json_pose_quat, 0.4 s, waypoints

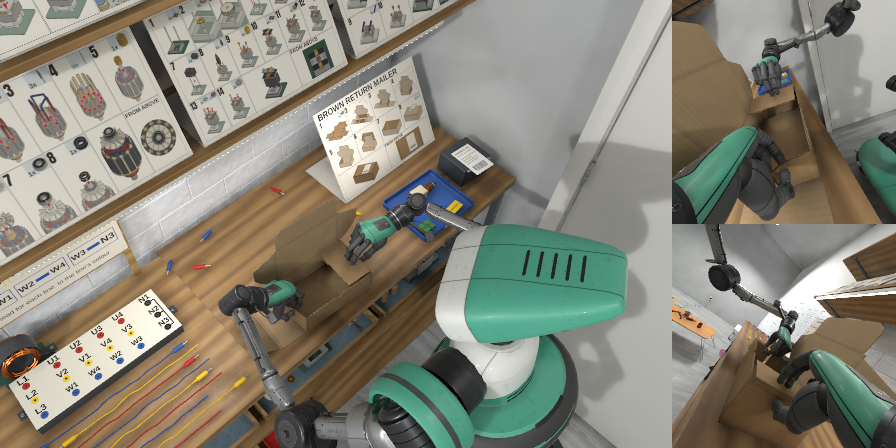R 497 -106 80, 12 58 -81, 16 79 59, 24, tips 16 30 122, 23 68 124, 6 70 124, -9 40 64, -21 39 57. L 505 113 45, -25 -19 -95, -17 97 -15, 0, tips 18 -36 107, 19 -51 107, 7 -45 63, -10 -44 56, -22 -42 51. Base. Camera -110 576 1410, 44 -43 -79, -69 -73 1
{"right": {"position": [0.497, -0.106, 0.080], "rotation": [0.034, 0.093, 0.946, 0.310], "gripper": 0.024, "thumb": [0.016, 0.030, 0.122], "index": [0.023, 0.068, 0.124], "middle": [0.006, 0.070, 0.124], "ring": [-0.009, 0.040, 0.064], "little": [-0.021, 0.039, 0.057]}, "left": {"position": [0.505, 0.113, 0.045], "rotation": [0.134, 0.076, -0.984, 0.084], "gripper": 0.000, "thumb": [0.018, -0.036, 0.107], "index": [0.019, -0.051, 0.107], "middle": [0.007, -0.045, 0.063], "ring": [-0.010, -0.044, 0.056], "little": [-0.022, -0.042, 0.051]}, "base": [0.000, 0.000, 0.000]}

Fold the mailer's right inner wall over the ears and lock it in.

{"right": {"position": [0.496, -0.104, 0.045], "rotation": [0.030, 0.093, 0.951, 0.292], "gripper": 0.049, "thumb": [0.015, 0.011, 0.125], "index": [0.024, 0.078, 0.126], "middle": [0.006, 0.077, 0.126], "ring": [-0.009, 0.040, 0.066], "little": [-0.021, 0.039, 0.059]}, "left": {"position": [0.504, 0.114, 0.040], "rotation": [0.144, 0.076, -0.983, 0.082], "thumb": [0.021, -0.051, 0.100], "index": [0.023, -0.034, 0.091], "ring": [-0.010, -0.044, 0.055]}}
